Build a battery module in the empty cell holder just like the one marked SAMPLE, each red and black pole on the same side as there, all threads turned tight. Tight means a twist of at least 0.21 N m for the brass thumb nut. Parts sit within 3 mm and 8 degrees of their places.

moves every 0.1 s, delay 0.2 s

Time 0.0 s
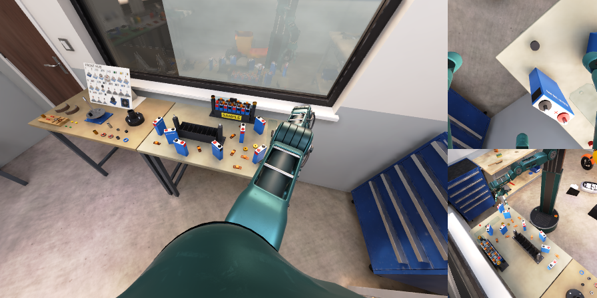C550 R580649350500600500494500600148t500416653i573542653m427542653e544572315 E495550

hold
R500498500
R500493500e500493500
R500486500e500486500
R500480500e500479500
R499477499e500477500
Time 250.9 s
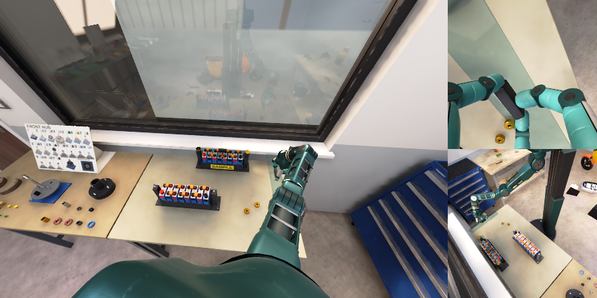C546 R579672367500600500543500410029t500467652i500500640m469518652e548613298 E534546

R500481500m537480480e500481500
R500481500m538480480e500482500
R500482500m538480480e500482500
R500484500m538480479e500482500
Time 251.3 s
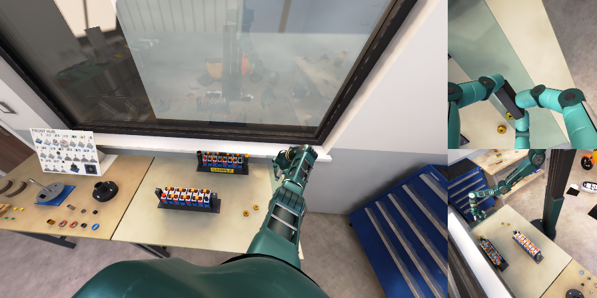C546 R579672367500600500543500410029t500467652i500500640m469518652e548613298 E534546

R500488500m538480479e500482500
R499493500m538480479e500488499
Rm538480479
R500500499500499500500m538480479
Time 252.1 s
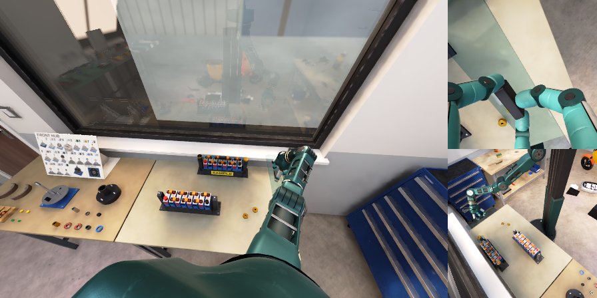C546 R579674367500600500544500410029t500467652i500500640m469518652e548612298 E534546

R487497502500495501500m538480479
R475494503501490502500m538480479
R462493503501485503500m538480479
R452492503500480502500m538480479
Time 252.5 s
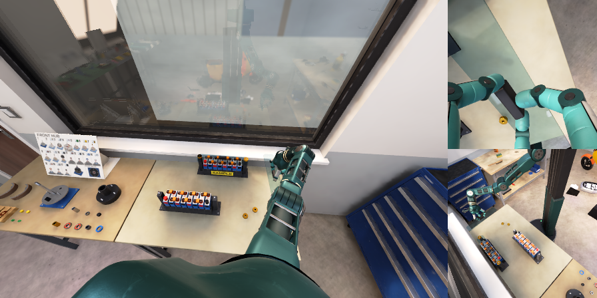C546 R575673368499600500549501413029t500467652i500500640m469518652e547612298 E534546

R444492502499477502500m538481479
R440493500499476501500m538481479
R439496498499476500500m538481479
R440498496499476499500m538481479
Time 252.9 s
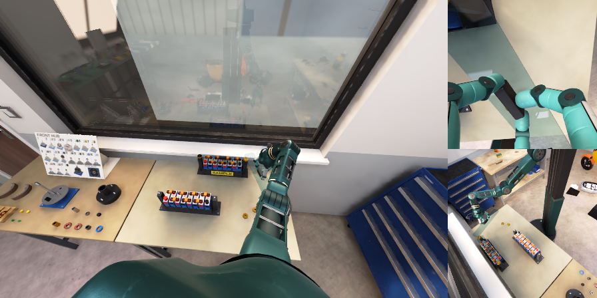C546 R553669370496600500573503432029t500467652i500500640m469518652e539617299 E534546

R440498494499476500500m538481479
R440499492500477500500m538481479
R440500491500479500500m538481479
R440500489499480500500m538481479
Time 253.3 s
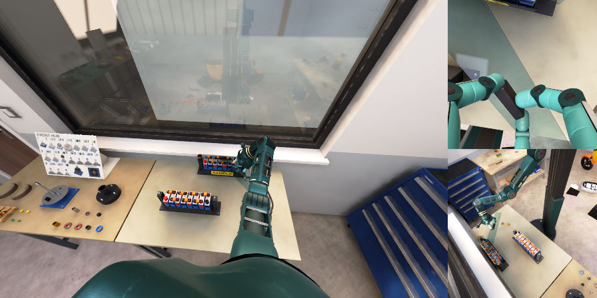C546 R526669368498600498593501463029t500467652i500500640m469518652e526622300 E534546

R441500488499480500500m538481479
R441500487500481500500m538481479
R442500485500482501500m538481479
R443500483500483501500m538481479
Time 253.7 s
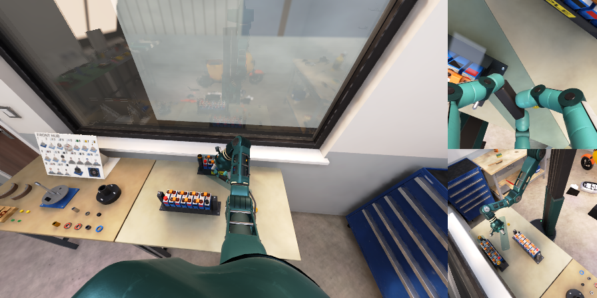C546 R500669364500600497600500494029t500467652i500500640m469518652e513625300 E534546

R443499482500484501500m538481479
R443499481500484501500m538481479
R445499481501484501500m538481479
R453501483502486501500m538481479
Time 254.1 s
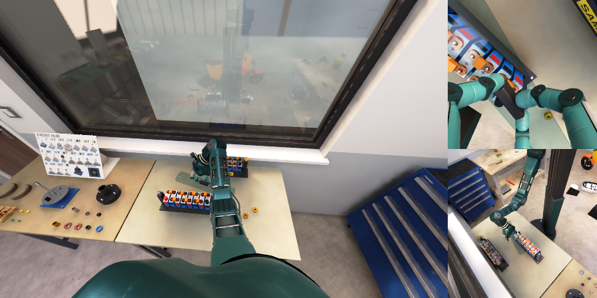C546 R474669357500600498598500520029t500467652i500500640m469518652e501627298 E534546

R462503485501489501500m538481479
R476505490501493500500m538481479
R488505495501496500500m539481479
R496505497m539481479
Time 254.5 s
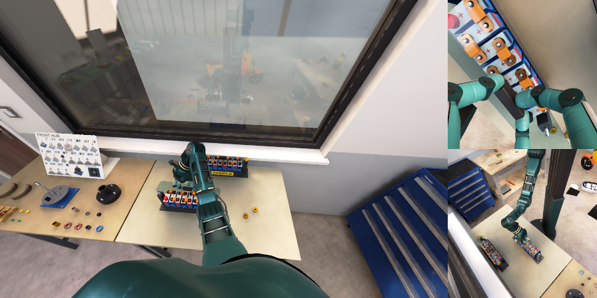C546 R455670350500600500592500538029t500467652i500500640m469518652e491628296 E534546

R499504499m539481479
R500502500m539481479
Rm539481479
Rm539481479
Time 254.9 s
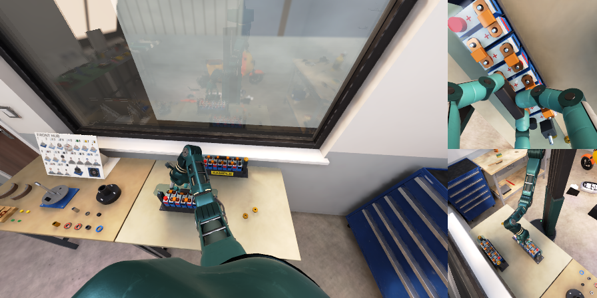C546 R452673349500600501591499541029t500467652i500500640m469518652e488628294 E534546

Rm539481479
Rm539482479
Rm539482479
R500500500499500500500m539482479
R500500499499499500500m539482479
R500501499499499500500m539482479
R500502499499499500500m539482478
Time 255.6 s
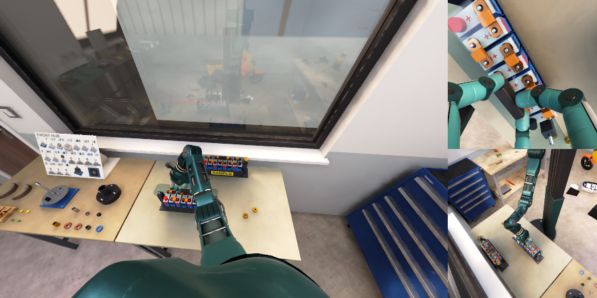C546 R452673349500600500591500540029t500467652i500500640m469518652e488628295 E534546

R500503499499499500500m539482478
R500504499m539482478
R500505500m539482478
R500506500m539482478
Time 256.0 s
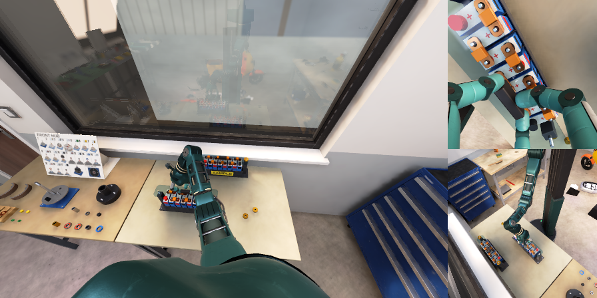C546 R452674349500600499591500542029t500467652i500500640m469518652e488627295 E534546

R500506499m539482478
R500504499m539482478
R500502500m539482478
R500501500m539482478
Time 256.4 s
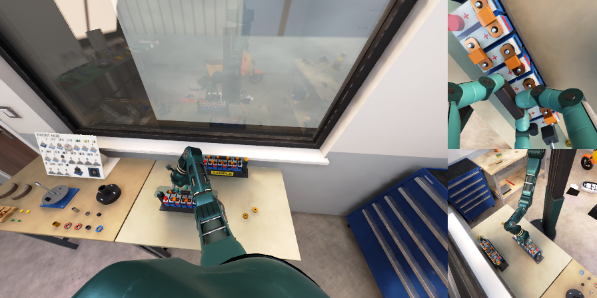C546 R452677349500600498591500542029t500467652i500500640m469518652e489628295 E534546

Rm539482478
Rm539482478
Rm539482478
Rm539482478
Rm539482478
R500500500m539482478
R500501500m539482478
R500502499m539482478
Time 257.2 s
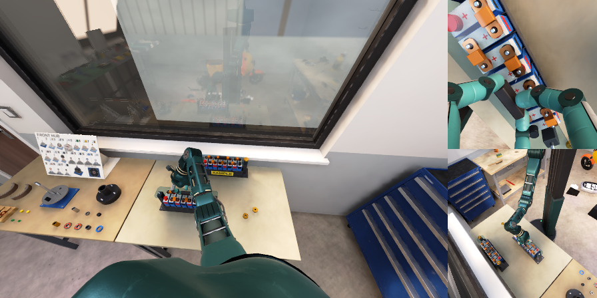C546 R452678349500600499591500542029t500467652i500500640m469518652e489628295 E534546

R500503499m539482478
R500504499m539482478
R500504500m539483478
R500503500m539483478
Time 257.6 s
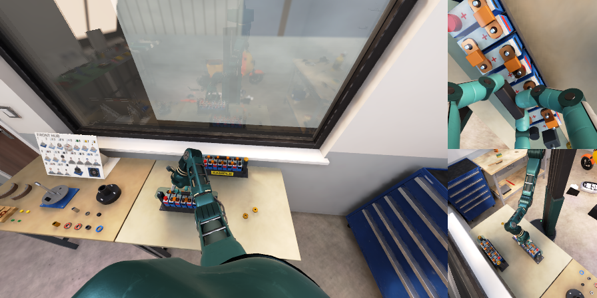C546 R452679349500600499591500542029t500467652i500500640m469518652e489628294 E534546

R500502500m539483478
Rm539483478
Rm539483478
Rm539483478
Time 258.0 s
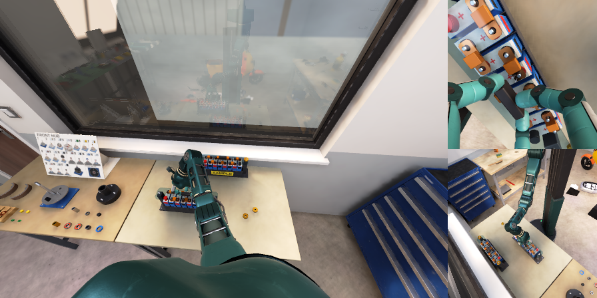C546 R452681349500600499591500542029t500467652i500500640m469518652e489628294 E534546

Rm539483478
R500500500m539483478
Rm540483478
Rt500525491m534484484
Rt500511497m516493495
Rt500499500m500500501
Ri501501500m499500500
Rt500499500i502501501m499501500
R500501499t500499500i503502501m499501500
Rt500496500i506503502m497502500
Rt500490499i521512508m493504499
Rt500491500i527516510m493504499
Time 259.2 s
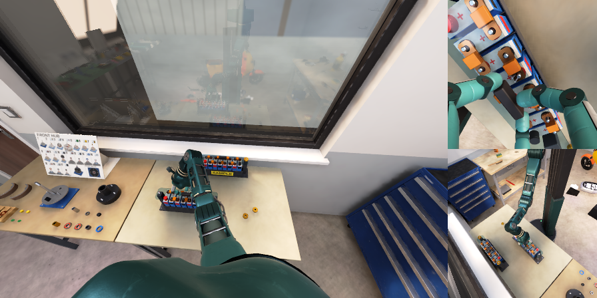C546 R452681349500600499591500542035t500464652i502501640m467519653e489628294 E534546

Rt500496500i525515509m497502500
Rt500502500i517510505m501499500
Rm503498500
Ri505503501
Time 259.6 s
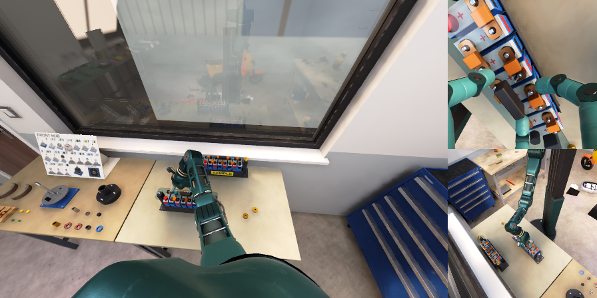C546 R452681349500600498591500542064t500455652i526515650m460523652e489628294 E534546

Rm502499500
hold
hold
R500497500
R500494500
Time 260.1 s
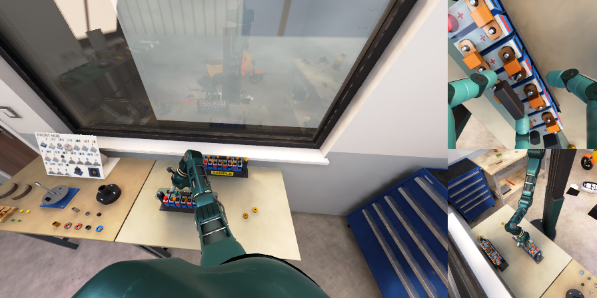C546 R452681349500600498591500542067t500458652i536521652m464521652e489628294 E534546

R501489500
R503485501499501500500
R509485503499503500500
R517487505499505500500t500501500i499499500m501499500
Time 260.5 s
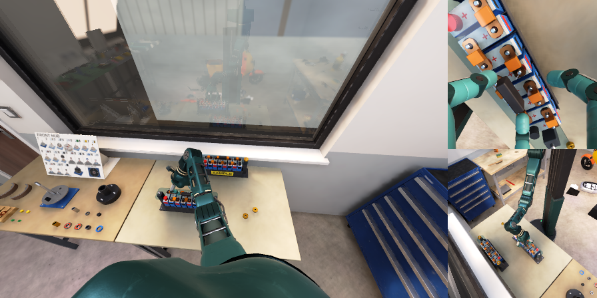C546 R452677349500600498591500542067t500458652i536521652m464521652e489628294 E534546

R528492506499508500500t500506500i494497500m506497500
R537498508499511499500t500511500i490494500m510494500
R544504509498514499500t500511500
R549507508498516499500t500505499i493496498m507496498
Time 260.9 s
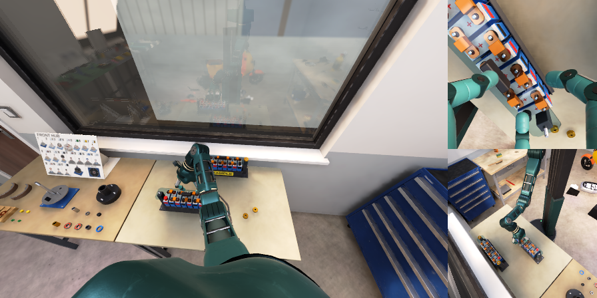C546 R462673351500600497594501533060t500461652i533519652m467519652e492628295 E534546

R553511506499518498500t500500501i499500500m501500500
R556514504499519498500t500502500i497498499m503498499
R556518500499521499500t500513496i485492494m515492494
R556521496499522499500t500502500i500500501m500500501
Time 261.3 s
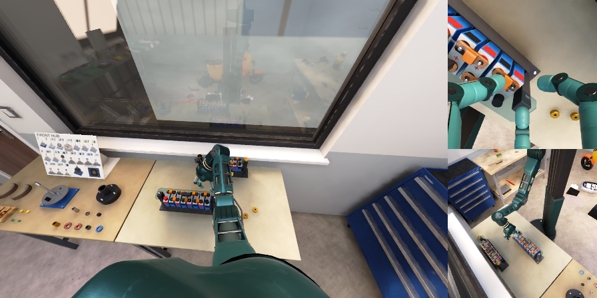C546 R484677353501600494600500508044t500468652i526515652m474515652e503631294 E534546

R554524492500523499500m497502502
R553526489500523500500
R551527486500523500500
R551528484500524499500
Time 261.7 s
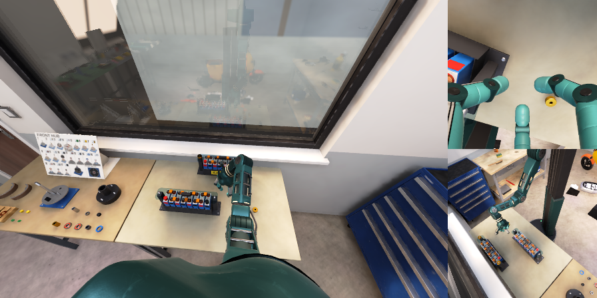C546 R508686351499600493596499473039t500472652i523513652m476514652e513636287 E534546

R550528482501524498500
R549528481503524498500
R544525482503523498500
R538521483503520497500
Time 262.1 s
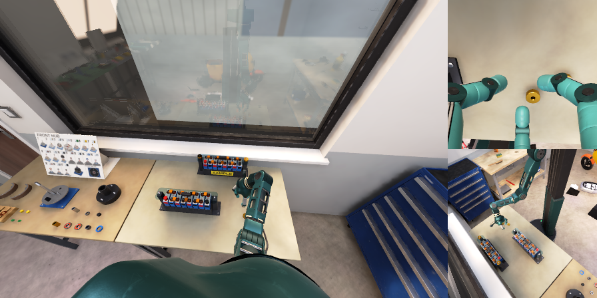C546 R531699343497600495580499441042t500471652i525515653m475515652e521641276 E534546

R528516487503514497500
R517510491502509498500
R508505496
R503502499500501499500
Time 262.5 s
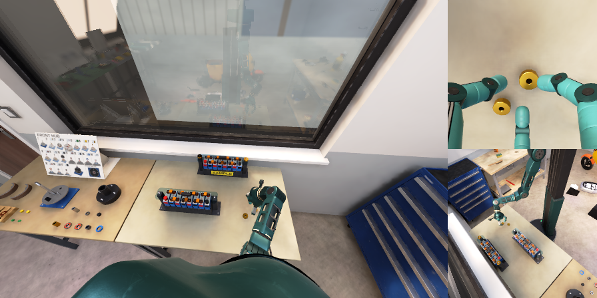C546 R545707336499600500562500421042t500471652i525515653m475515652e523644267 E534546

hold
hold
R499501501
R500504501
R500508501
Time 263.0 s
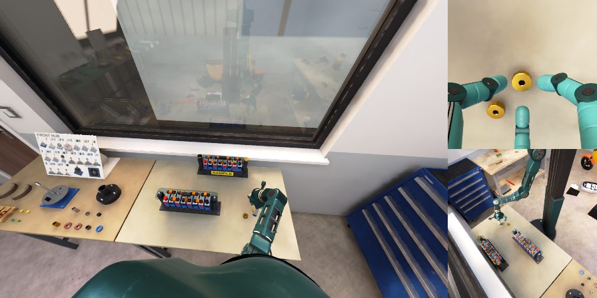C546 R547708335500600500560500420042t500471652i525515653m475515652e523645266 E534546

R500512501
R500512501
R500511500
R500508500
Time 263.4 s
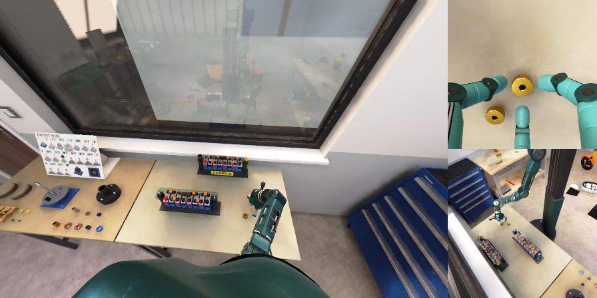C546 R547712336500600500560500420042t500470652i525515653m475515652e523644267 E534546

R500505499
R500502500
hold
hold
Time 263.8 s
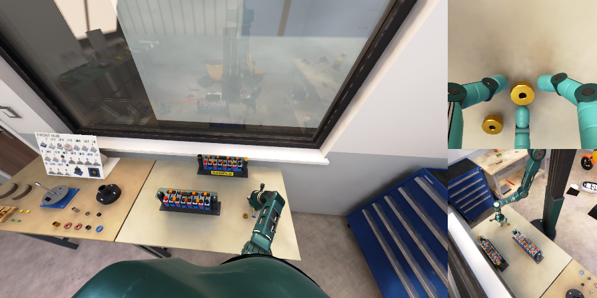C546 R547715336500600500560500420042t500470652i525515653m475515652e524644267 E534546

Rt500502500i497499500m502499500
Rt500505500i496497500m504498500
hold
Rt500505500i495497500m504498500
Rt500504500i495497500m504498500
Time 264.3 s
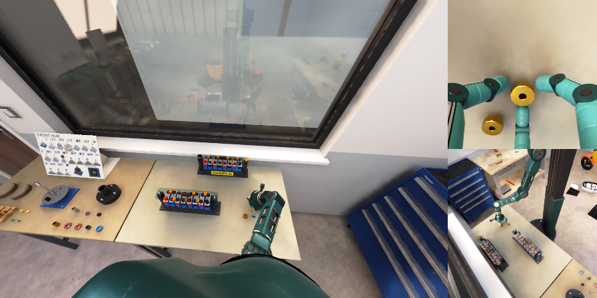C546 R547715336500600500560500420036t500474652i523513653m477513652e524644267 E534546

Rt500504500m504498500
Rt500504500i495497500m504498500
Rt500505500i499500500m504497500
Rt500502499i496498498m504498498
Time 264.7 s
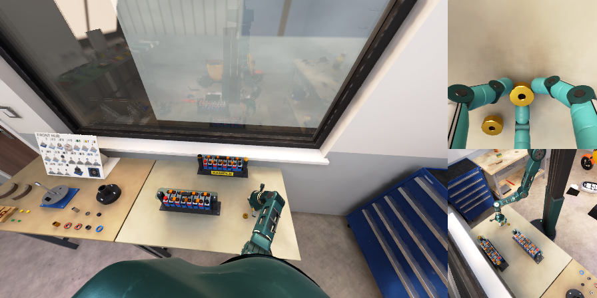C546 R547715336500600500560500420026t500479652i518511653m481511653e524644267 E534546

Rt500505497i492495495m508496496
Rt500507496i489494494m510494494
Rt500506497i492495496m507496496
R500500500t500505498m507496497
Ri493496497
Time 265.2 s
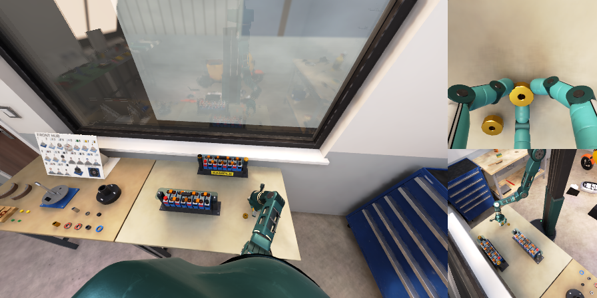C546 R547715336500600500560500420024t500479652i517510652m482510652e524644267 E534546

hold
hold
R500496500
R499490500
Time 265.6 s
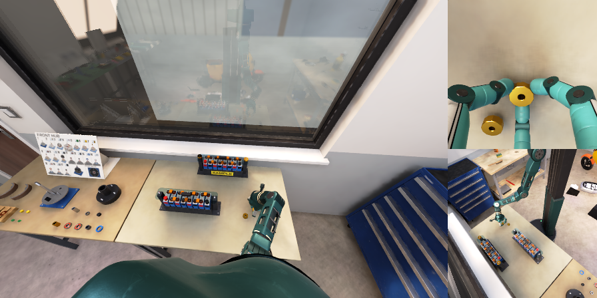C546 R547715336500600500560500420024t500479652i517510652m482510652e524644267 E534546

R494483502500499500500t500506497i492495496m508495496
R487476503499497500500
R477470505499494501500
R466467506498491501500
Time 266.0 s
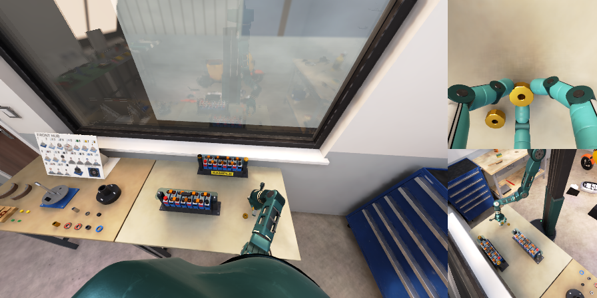C546 R546711336500600500561500420024t500479652i517510652m482510652e523645266 E534546

R459467506498490501500t500507498i490494496m509494496
R455467506498489501500t500508497i490494495m510494495
R453468505499489501500
R452468505500489501500i490494495
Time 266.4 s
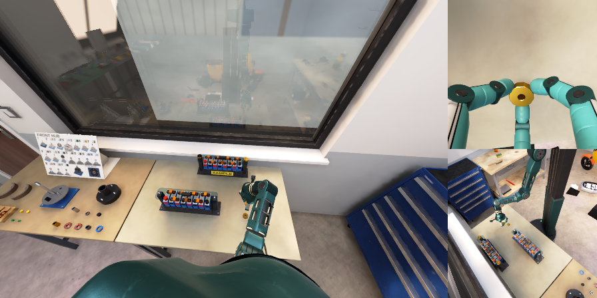C546 R532697339499600498570499428024t500479652i517510652m482510652e519645267 E534546

R452468503500489501500
R452469502501489500500
R454473500502489500500
R457479498501490500500
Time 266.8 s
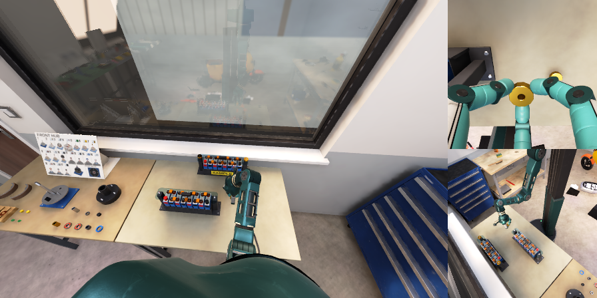C546 R511683341499600497581499441024t500480652i517510652m482510652e513644271 E534546

R466488497501492500500
R477496497501495501500
R488502498501497501500
R496505499
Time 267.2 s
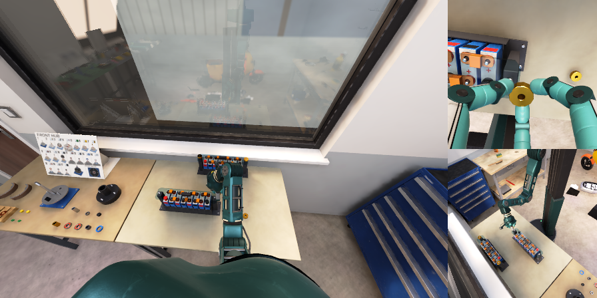C546 R493674341501600499589499454024t500480652i517510652m482510652e507644273 E534546

hold
R500501500
hold
R500500500
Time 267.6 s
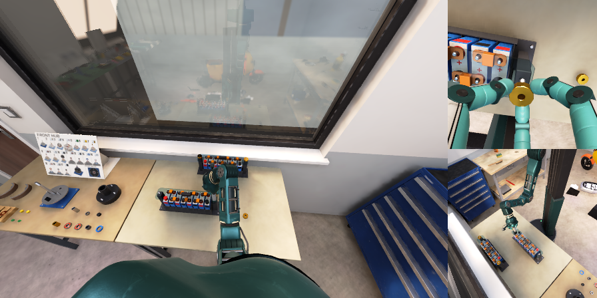C546 R489675340500600500590500456024t500480652i517510652m482510652e506644272 E534546

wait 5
R501501500
R501502499501500500500
R501503499
R500504500502500500500
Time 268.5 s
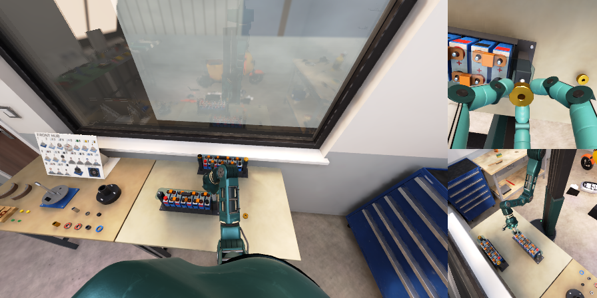C546 R490676341500600500590500456024t500480652i517510652m482510652e506644272 E534546

R500506500
R500507500
R501506500i491493495m509493495
R500505500i491493495m509493495
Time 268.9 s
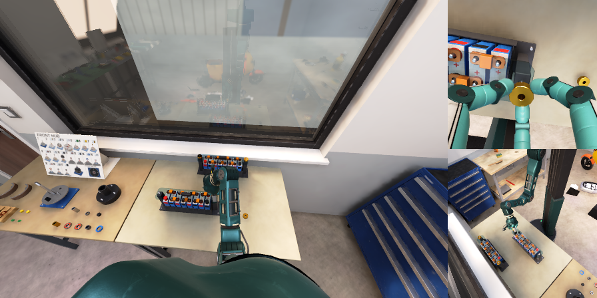C546 R490678340500600502590501456024t500480652i517510652m482510652e506645270 E534546

R500504500i491493495m509493495
R500503499i491493496m509493496
Ri491493495m509493496
Ri491493495m509493496
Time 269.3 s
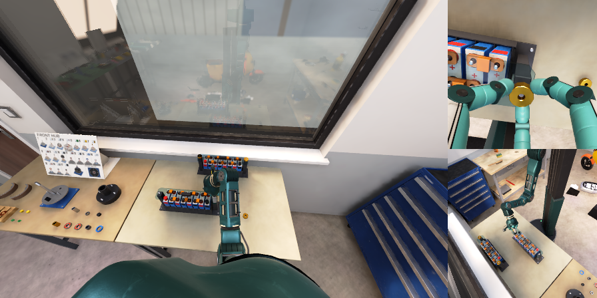C546 R490680341500600502590501456024t500480652i517510652m482510652e506645269 E534546

R500502500500500500500i491493495m508494496
Ri491493495m509493496
R500502499500503500500i491493495m509493496
R500501499500520500500i491493495m509493496
R500501499499538500500i491493495m508493496
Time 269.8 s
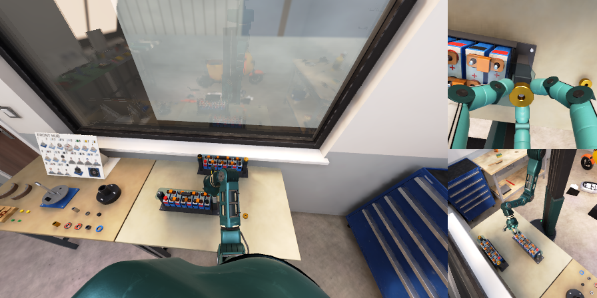C546 R490680341500600503590502455023t500480652i517510652m482510652e506645269 E534546

R500501499500546500500i491493495m508493496
R500501499500544499500t500506497i493494497m506495497
R500501499501528500500t500502499i498498499m502498499
R500501500501510500500t500499500i501500500m499500500
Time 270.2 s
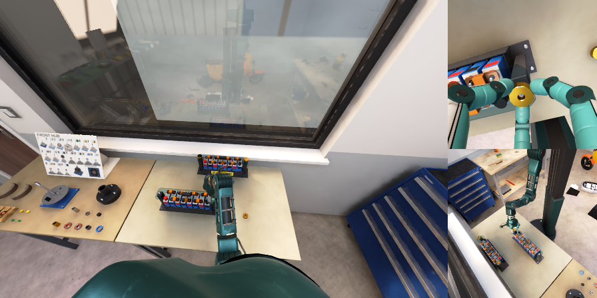C546 R490680340501600502553501415024t500479652i517510652m482510652e505647264 E534546

Rt500499500i501501500m499501500
Rt500498500i502501500m498501500
Rt500498500i502501500m498501500
Rt500494500i506503500m495503500
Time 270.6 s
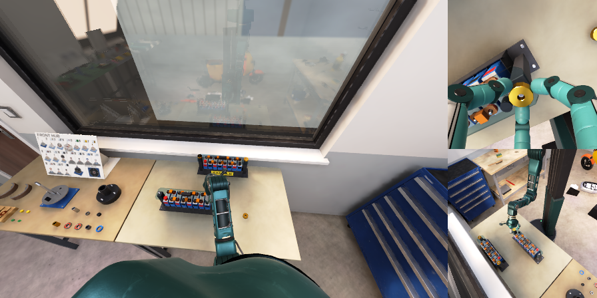C546 R490680340502600503539502408027t500478652i518510652m481511652e504647262 E534546

Ri506504500m495503500
hold
Rt500498500
R500500500500498500500
